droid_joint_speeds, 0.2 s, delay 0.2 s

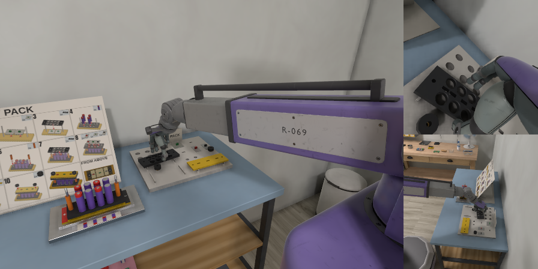R joints -12 79 149 -5 -42 9, 764 151 866, 0 0 -100, 100 10 0, 63, tips 15 9 122, 24 87 123, 6 87 122, -9 32 78, -18 32 70. Torso joints 691. Base. Camera -9 409 1317, 79 -45 -42, -50 -87 0

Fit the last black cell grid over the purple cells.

[0.00, -0.02, 0.002, 0.00, 0.02, 0.00, 0.32, 0.000, 0.000, 0.000, 0.000, 0.000, 0.000, 0.000, 0.000, 0.000, 0.000, 0.000, 0.000, 0.000, 0.000, 0.000, 0.000, 0.000, 0.000, 0.00]
